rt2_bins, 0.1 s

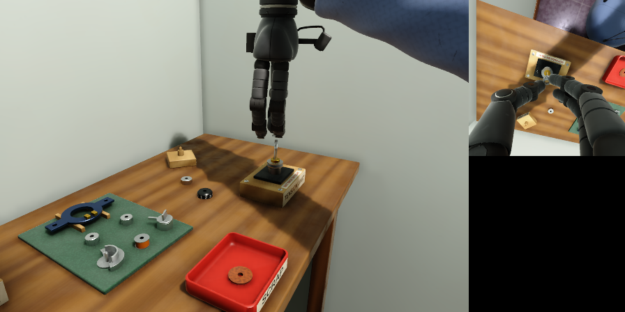R 794 -62 130, 1 0 -100, -81 58 -1, 9, tips 0 -14 177, 15 13 177, -15 23 178. Base. Camera 287 188 289, 88 -31 -37, -33 -94 1

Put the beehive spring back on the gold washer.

0 128 128 124 128 128 128 255 128 128 128 128 128 128 128 128 128 128 128 128
